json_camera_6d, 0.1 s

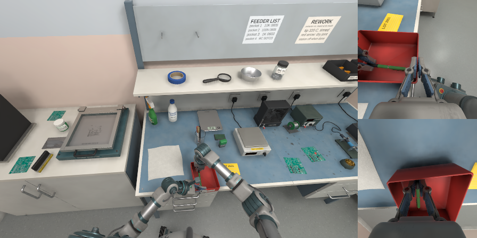R 122 307 955, 0 65 76, 100 -4 3, 8. L 134 386 841, 81 31 50, 14 73 -67, 2. Base. Camera 932, 0 -68 -74
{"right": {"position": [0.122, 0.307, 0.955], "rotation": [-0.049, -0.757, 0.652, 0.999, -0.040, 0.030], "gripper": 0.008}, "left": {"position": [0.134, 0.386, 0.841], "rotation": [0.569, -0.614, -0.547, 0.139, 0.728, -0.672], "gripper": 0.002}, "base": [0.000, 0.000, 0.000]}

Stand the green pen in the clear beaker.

{"right": {"position": [0.122, 0.305, 0.952], "rotation": [-0.053, -0.776, 0.629, 0.999, -0.038, 0.038], "gripper": 0.000}, "left": {"position": [0.134, 0.386, 0.841], "rotation": [0.569, -0.614, -0.548, 0.140, 0.728, -0.671], "gripper": 0.000}, "base": [0.000, 0.000, 0.000]}
